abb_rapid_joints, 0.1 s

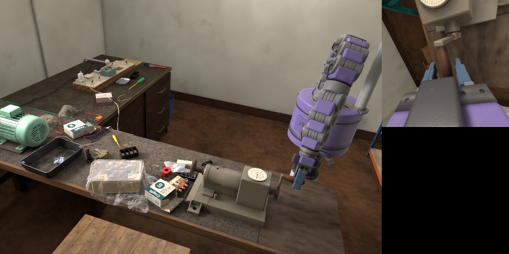R joints -18 17 -9 24 29 4 62, 597 263 201, 35 13 -93, -75 -56 -36, 46. Torso joints 186. Base. Camera 1461 684 938, -52 -68 -52, -82 57 7
MoveAbsJ [-18.5,17.1,-8.7,23.8,28.7,4.0,61.8], vmax, fine, tool0;
g_MoveTo 46.3;
Set_torso [185.8];
Set_base [0.0,0.0,0.0];

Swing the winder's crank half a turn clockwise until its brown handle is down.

MoveAbsJ [-18.4,17.1,-8.7,23.8,28.6,4.0,61.7], vmax, fine, tool0;
g_MoveTo 22.3;
Set_base [-0.1,-0.2,0.0];
